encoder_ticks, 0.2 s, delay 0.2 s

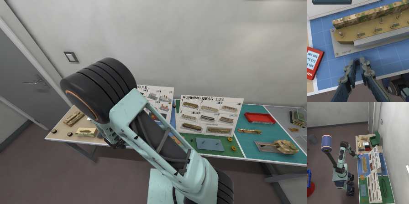R joints -67 42 -2 126 95 -21 -31, 303 338 39, 42 -1 -91, 0 -100 1, 12. Torso joints 408. Base. Head 6 46. Camera 0 144 746, 69 7 -72, 10 -100 0
1281,2526,2023,3481,3123,1807,1693,12,408,0,0,2048,2113,2570

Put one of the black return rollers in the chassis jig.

1373,2381,2086,3517,3310,1762,1426,0,408,0,0,2048,2113,2569
